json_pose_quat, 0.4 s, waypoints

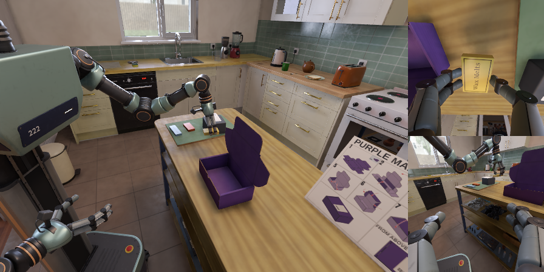R 264 -133 976, 24 96 -14, 97 -24 0, 112, tips 0 -65 145, 12 64 147, -12 64 147. L 599 366 989, 23 -5 -97, -24 97 -10, 45, tips 0 32 145, 12 -31 147, -12 -31 146. Base. Camera 638 -494 1473, -8 85 -52, 99 10 3
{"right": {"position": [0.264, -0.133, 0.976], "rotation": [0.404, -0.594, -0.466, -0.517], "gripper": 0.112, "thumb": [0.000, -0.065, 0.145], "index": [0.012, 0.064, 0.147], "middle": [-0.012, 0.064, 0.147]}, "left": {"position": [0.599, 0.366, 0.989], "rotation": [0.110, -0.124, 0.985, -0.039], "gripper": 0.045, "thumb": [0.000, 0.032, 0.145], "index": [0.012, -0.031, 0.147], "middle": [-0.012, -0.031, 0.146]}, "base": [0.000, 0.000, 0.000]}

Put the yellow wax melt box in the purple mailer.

{"right": {"position": [0.265, -0.134, 0.976], "gripper": 0.113}, "left": {"position": [0.643, 0.209, 0.980], "rotation": [0.093, -0.016, 0.995, -0.021], "gripper": 0.031, "thumb": [0.000, 0.022, 0.143], "index": [0.012, -0.023, 0.145], "middle": [-0.012, -0.023, 0.145]}}
